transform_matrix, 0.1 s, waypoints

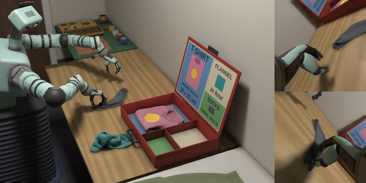R 469 -274 806, 8 1 -100, 100 5 8, 35, tips 12 15 104, 18 63 105, 3 63 106. L 627 -66 871, 0 0 -100, -85 53 0, 35, tips 13 -16 105, 18 -63 105, 4 -63 105. Base. Camera 43 -1921 1882, 32 80 -51, 92 -38 -2
right matrix: -0.053 0.996 0.078 0.469 0.999 0.053 0.005 -0.274 0.001 0.078 -0.997 0.806; gripper: 0.035; thumb: 0.012 0.015 0.104; index: 0.018 0.063 0.105; middle: 0.003 0.063 0.106
left matrix: -0.533 -0.846 0.001 0.627 -0.846 0.533 0.003 -0.066 -0.003 0.001 -1.000 0.871; gripper: 0.035; thumb: 0.013 -0.016 0.105; index: 0.018 -0.063 0.105; middle: 0.004 -0.063 0.105
base: 0.000 0.000 0.000

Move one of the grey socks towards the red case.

right matrix: -0.054 0.996 0.078 0.470 0.999 0.053 0.006 -0.274 0.001 0.078 -0.997 0.794; gripper: 0.036; middle: 0.002 0.064 0.106
left matrix: -0.533 -0.846 0.000 0.628 -0.846 0.533 0.003 -0.066 -0.003 0.001 -1.000 0.872
base: 0.000 0.001 0.000
